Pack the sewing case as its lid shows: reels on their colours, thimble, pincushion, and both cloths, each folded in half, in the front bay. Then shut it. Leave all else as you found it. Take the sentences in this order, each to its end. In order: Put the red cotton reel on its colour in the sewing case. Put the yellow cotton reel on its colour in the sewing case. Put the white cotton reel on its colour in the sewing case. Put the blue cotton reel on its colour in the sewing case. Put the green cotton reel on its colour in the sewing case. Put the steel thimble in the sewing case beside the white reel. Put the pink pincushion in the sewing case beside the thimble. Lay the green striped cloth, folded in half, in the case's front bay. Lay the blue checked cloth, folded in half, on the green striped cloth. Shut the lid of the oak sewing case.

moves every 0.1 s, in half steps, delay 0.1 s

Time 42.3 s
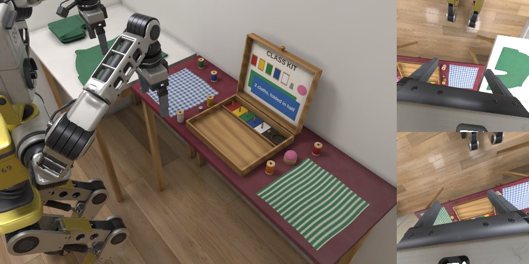C545 R466644432500600500448500585110e430621378 L415637498500600500447500585110e350610513

hold
B500500497
B500500489
B500500478
B500500467
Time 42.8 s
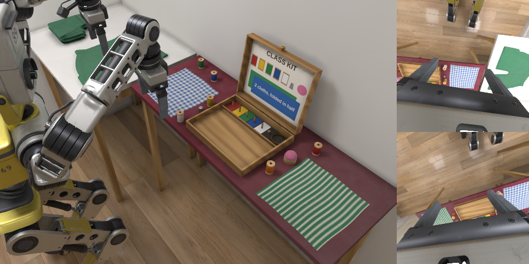C545 R466644429500600500450500586110e429621377 L417637496500600500449500586110e351610513

R500500497 L501500499 B500500456
B500500447
B500500439
B500500433
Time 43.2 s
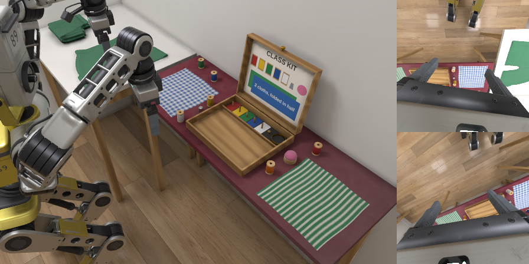C545 R463644413500600500462500593110e420621368 L424637486500600500462500592110e360610513

B500500428
R499500499 B500500424
B500500422
L499500499 B500500422
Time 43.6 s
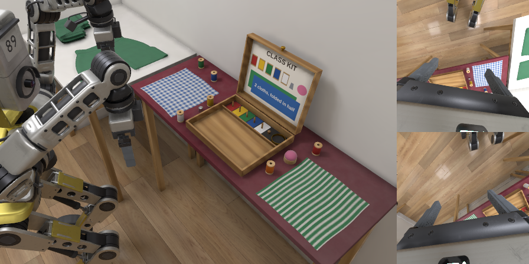C545 R453644388500600500484500599110e402621354 L432637469500600500483500599110e375610509

B500500423
B500500426
B500500430
B500500436
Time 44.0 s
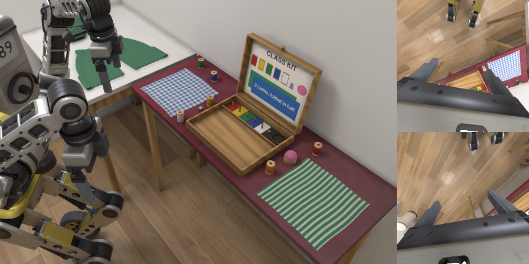C545 R438644366500600500507500600110e380621345 L435637450500600500506500600110e390610501

B500500443
R501500501 B500500452
L501500501 B500500462
B500500472
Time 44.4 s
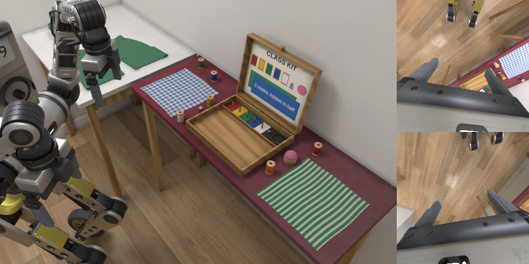C545 R425644353500600500523500597110e363621341 L435637436500600500522500597110e400610493

B500500483
R501500501 L500500503
B505500499
B514500500
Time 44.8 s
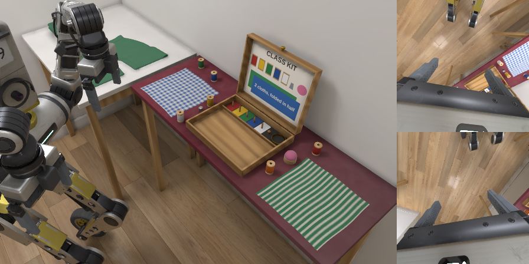C545 R421644350500600500527500596110e357621341 L435637433500600500527500596110e403610491

B525500500
B534500500
B542500500
L501500499 B549500499
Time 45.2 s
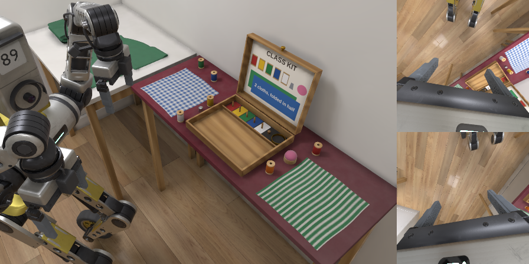C545 R430644348500600500527500596110e366621338 L444637430500600500526500596110e412610488

B555500499
B560500500
B564500500
B567500500
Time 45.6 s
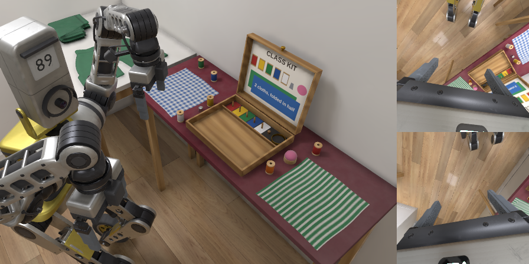C545 R456644340500600500527500596110e389621332 L470637423500600500527500596110e434610482

B569500499
B569500499
B567500500
B564500500
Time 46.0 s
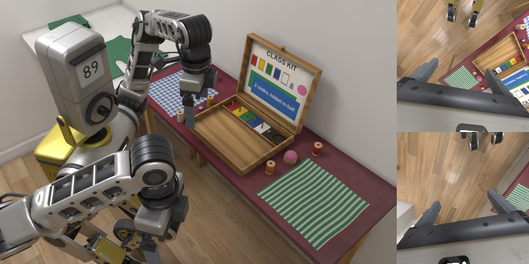C545 R485644332500600500527500596110e417621324 L499637414500600500527500596110e463610474

B560500500
B555500499
B549500500
B542500500
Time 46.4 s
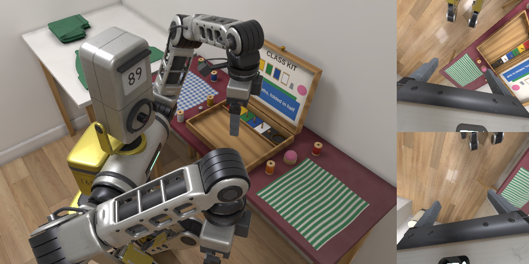C545 R510644325500600500528500596110e443621317 L524637408500600500527500596110e489610467

B533500500
B524500500
B515500500
hold
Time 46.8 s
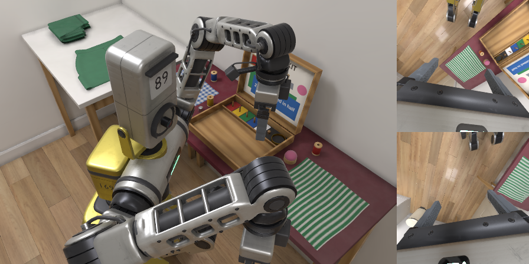C545 R523644322500600500527500596110e458621313 L537637404500600500527500596110e504610463

B501500505
B500500513
B500500523
R503500500 B500500533
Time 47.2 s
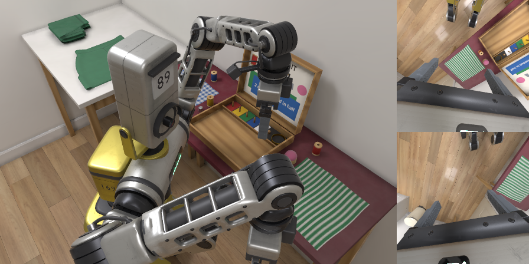C545 R525644323500600500525500597110e461621313 L538637406500600500524500597110e504610463

R501500501 B501500543
L500500503 B501500551
B500500558
B500500564
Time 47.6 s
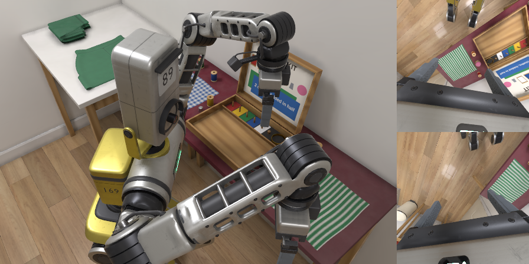C545 R538644334500600500512500599110e474621314 L538637418500600500511500599110e498610469

R499498501 B500500570
R501500501 B500500574
R501500501 B500500578
B500500580
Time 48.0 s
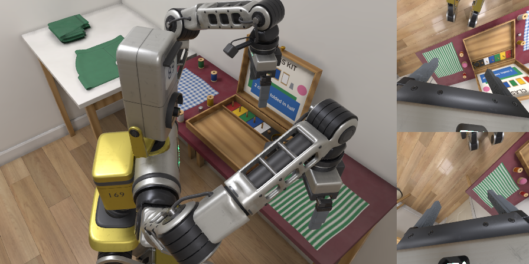C545 R553644354500600500490500599110e494621321 L535637436500600500489500599110e485610478

B500500581
B500500580
B500500579
B500500576
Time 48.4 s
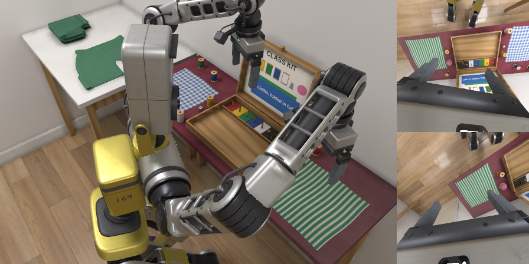C545 R564644381500600500466500594110e515621334 L527637456500600500465500594110e469610484

B500500572
B500500567
L500500500 B500500561
B500500554
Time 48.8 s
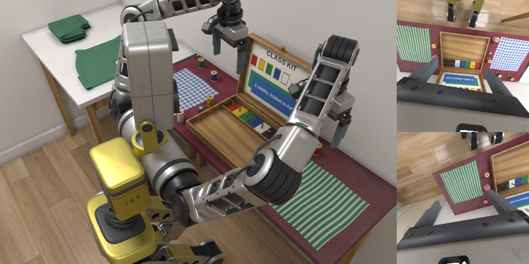C545 R569644405500600500447500585110e531621350 L517637470500600500446500584110e453610485

B500500546
B500500538
R500500497 B500500529
L501500499 B500500519
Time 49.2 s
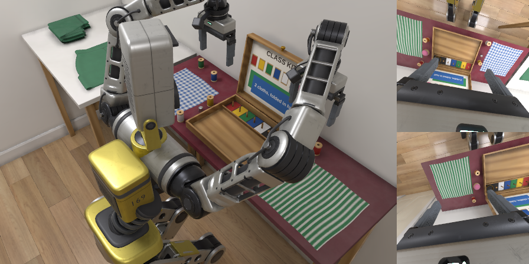C545 R569644419500600500437500578110e540621362 L510637478500600500436500577110e443610485

B500500509
hold
hold
hold
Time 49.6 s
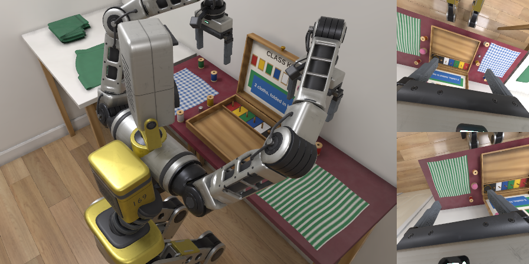C545 R569644423500600500434500575110e542621365 L507637480500600500434500575110e441610484

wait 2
R500500497
R503498491501502499500
R506496486501506499500
R507496479501508499500
R510494470503510497500e490500476
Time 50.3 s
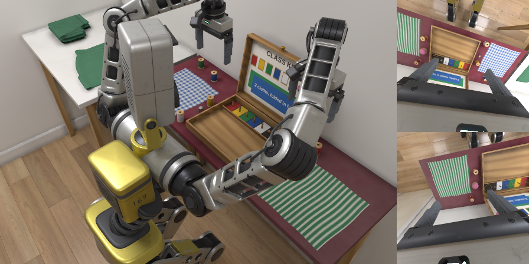C545 R569643421500600501436500577110e541621363 L507637480500600500434500575110e441610484

R511494463504510496500e487500470
R511494457504512496500e487504465
R514496452504516496500e487508462
R514496446506518497500e485512458
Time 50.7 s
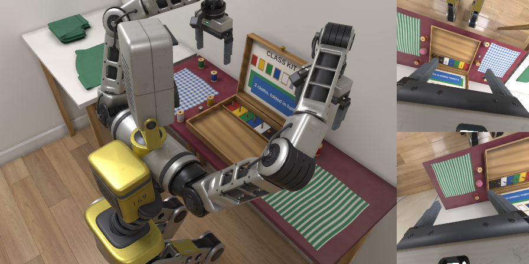C545 R572642414503600503442499582110e539622357 L507637480500600500434500575110e441610484

R514498440507518496500e485514452
R514502435507518496500e485518449
R514506432508518497500e484524448
R514512432508520500500e485528446
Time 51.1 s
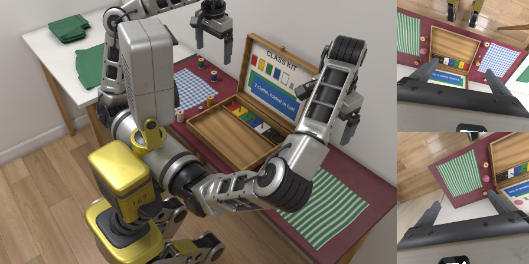C545 R575642401507599508454496589110e536625346 L507637480500600500434500575110e441610484

R511518432510520501500e485532446
R509524433511518503500e487540445
R509530436511518503500e490546448
R509536442511516503500e492550451
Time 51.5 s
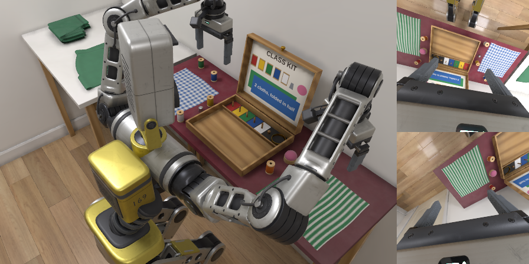C545 R577645386508599515467488594110e533633334 L507637480500600500434500575110e441610484

R507542450513514504500e495556453
R507546459514512506500e502560460
R507550470513508507500e505562466
R505554480511506506500e508562472
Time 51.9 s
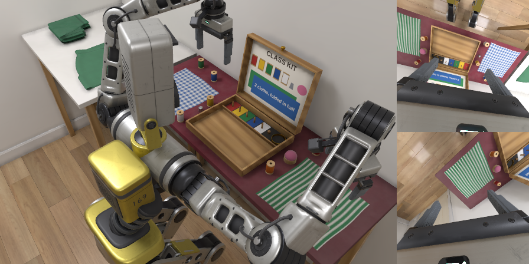C545 R579654375507597524478478595110e532645324 L507637480500600500434500575110e441610484

R506554491510504507500
R506554503510502507500
R507552513509500506500e523560494
R504550521509498506500e525558500
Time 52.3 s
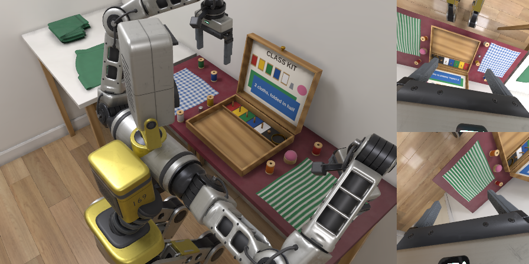C545 R580666373503594533482468593110e535659319 L507637480500600500434500575110e441610484

R503546528506496506500e528552505
R503542534503496506500e531544511
R503538540501496504500e531540514
R502534544501496504500e531534517
